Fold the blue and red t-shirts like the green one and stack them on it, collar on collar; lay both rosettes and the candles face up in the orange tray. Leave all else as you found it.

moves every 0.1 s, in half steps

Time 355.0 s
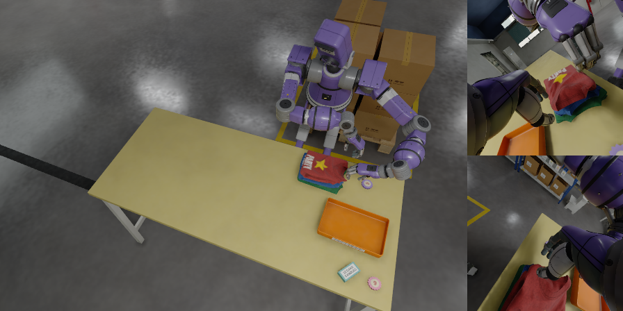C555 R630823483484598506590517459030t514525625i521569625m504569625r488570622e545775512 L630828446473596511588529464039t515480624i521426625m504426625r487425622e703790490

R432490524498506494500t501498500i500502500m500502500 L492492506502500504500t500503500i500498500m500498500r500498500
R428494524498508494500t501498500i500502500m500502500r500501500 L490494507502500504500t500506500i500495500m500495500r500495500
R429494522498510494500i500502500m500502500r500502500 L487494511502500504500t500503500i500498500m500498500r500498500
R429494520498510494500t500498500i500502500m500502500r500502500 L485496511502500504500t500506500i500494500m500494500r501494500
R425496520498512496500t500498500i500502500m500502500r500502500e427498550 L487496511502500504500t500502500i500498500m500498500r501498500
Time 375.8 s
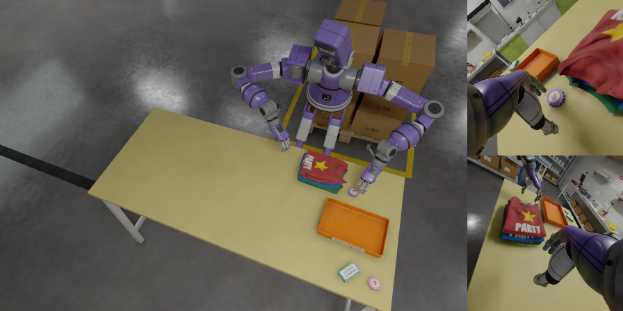C555 R544825498500600500561500421059t515510625i521584625m504584626r487584622e491777579 L645850447500600500562500579079t515500624i521406626m504406625r488406622e722783507

L463506478500490498500t500505500i500495500m500495500r500495500e473536474
L463512482500490498500i500497500
L471510484498492500500t500503500i500497500m500497500r500497500
L479506489
L488502493500498500500
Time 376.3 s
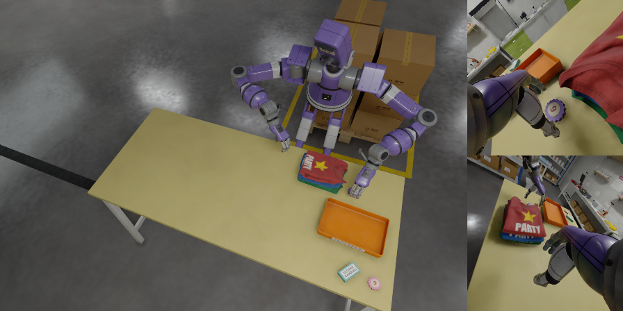C555 R544825498500600500561500421059t515510625i521584625m504584626r487584622e491777579 L637852443500600500557500582087t514504624i521402626m504402625r488401622e715791502

L496502498500498500500
L500500500
hold
L500500500
L500504500
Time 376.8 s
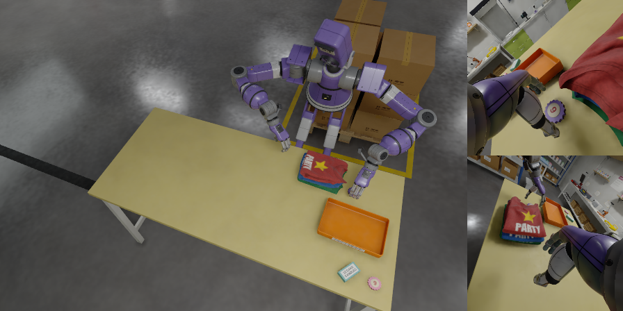C555 R544825498500600500561500421059t515510625i521584625m504584626r487584622e491777579 L637852443500600500556500583087t514505624i521402626m504402625r488401622e715791502

L500510502t501499500i500501500m500501500r500501500
L498516502t501496501i500502500
L498520502t500498500m500502500
L498520502t500498500m500501500r500502500
L500520502t500496500i500502500m500502500r500504500
